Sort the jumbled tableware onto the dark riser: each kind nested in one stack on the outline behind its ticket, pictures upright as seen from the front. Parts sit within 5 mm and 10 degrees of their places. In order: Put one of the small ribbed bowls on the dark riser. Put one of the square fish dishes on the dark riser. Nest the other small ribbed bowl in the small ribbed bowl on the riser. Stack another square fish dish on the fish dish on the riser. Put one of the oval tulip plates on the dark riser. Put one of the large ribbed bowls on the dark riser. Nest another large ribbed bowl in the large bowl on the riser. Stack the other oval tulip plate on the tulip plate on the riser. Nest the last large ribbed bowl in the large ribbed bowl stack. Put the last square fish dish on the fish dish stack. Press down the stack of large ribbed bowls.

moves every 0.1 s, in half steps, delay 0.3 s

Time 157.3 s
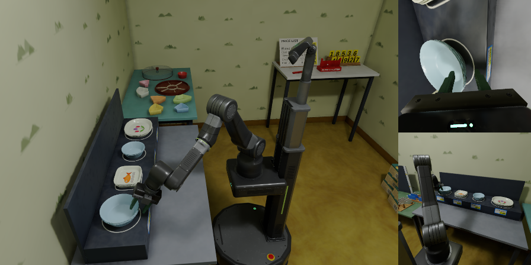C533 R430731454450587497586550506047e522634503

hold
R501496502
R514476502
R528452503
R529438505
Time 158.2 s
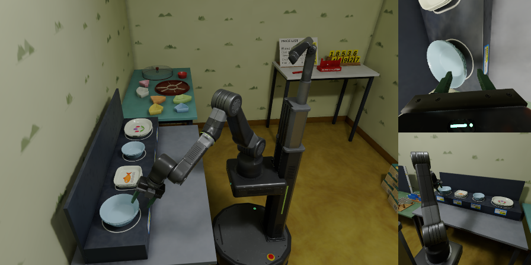C533 R434722454450586497586550506060e527630506

R550426534
R559454542
R563482547
R556498542500500500500
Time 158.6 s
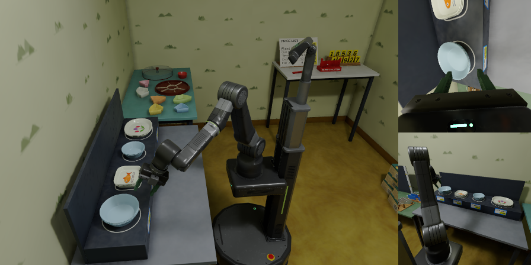C533 R440706457450586497586550506060e534624513

R547500534
R529500520
R510498510
hold
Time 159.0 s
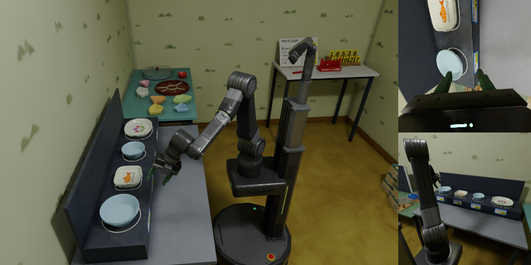C533 R452702466450586496586551506060e544617523

hold
hold
hold
hold
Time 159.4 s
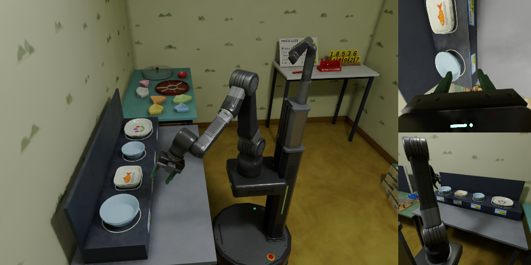C533 R454702468450586496586550506060e547615526

hold
hold
hold
hold
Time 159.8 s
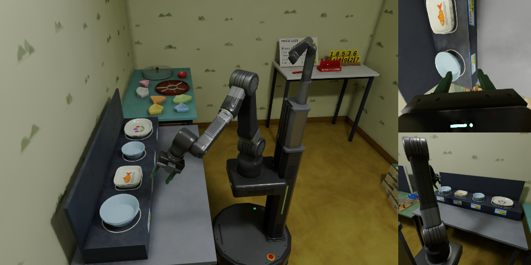C533 R454702468450586497586550506060e547615526

hold
hold
hold
hold
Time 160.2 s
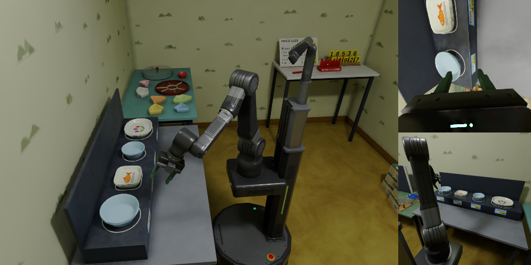C533 R454702468450586497586550506060e547615526

done
